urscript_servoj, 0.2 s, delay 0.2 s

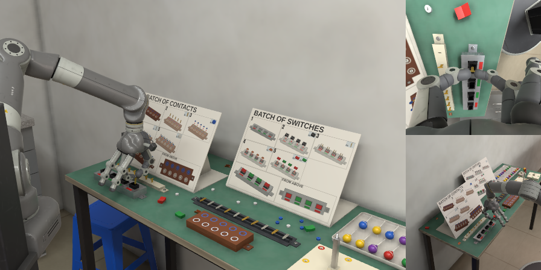R joints -23 51 -70 110 32 77 127, 493 -227 64, -5 4 -100, -78 63 7, 5, tips 0 -17 158, 30 116 164, 0 12 161, -30 116 164. Torso joints 685. Base. Camera -936 -588 760, 93 8 -35, 8 -100 -1
servoj([-0.4083, 0.8915, -1.2223, 1.9211, 0.5536, 1.3524, 2.2204])
rq_move(246)
set_thumb([0.000, -0.017, 0.158])
set_index([0.030, 0.116, 0.164])
set_middle([0.000, 0.012, 0.161])
set_ring([-0.030, 0.116, 0.164])
set_torso([0.685])
set_base([0.000, 0.000, 0.0000])

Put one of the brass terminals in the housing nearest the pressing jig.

servoj([-0.3970, 0.9137, -1.2005, 1.9286, 0.5898, 1.3286, 2.2128])
rq_move(255)
set_thumb([0.000, -0.016, 0.157])
set_middle([0.000, 0.010, 0.159])
set_base([0.000, 0.000, -0.0001])
